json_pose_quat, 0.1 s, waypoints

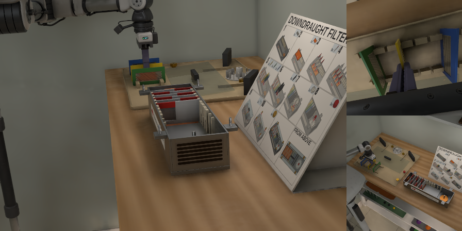R 633 215 852, 0 0 -100, 1 100 0, 3. Base. Camera 483 -1541 1232, 12 94 -30, 99 -15 -6
{"arm": {"position": [0.633, 0.215, 0.852], "rotation": [0.001, 0.005, 1.000, 0.002], "gripper": 0.003}, "base": [0.000, 0.000, 0.000]}

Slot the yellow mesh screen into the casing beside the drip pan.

{"arm": {"position": [0.633, 0.215, 0.869], "rotation": [0.005, -0.001, 1.000, -0.001], "gripper": 0.000}}
